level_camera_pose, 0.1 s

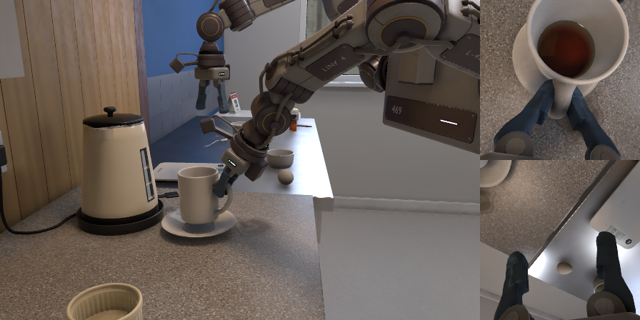R -66 126 943, 0 100 0, -69 0 73, 72. L -34 252 718, -48 84 24, 45 0 89, 3. Base. Camera 348, 0 26 96, 100 0 0
R483531486500600500431500573072 L492563430452584524545500589003 B500500500

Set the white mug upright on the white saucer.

L491567430451584524545501589000
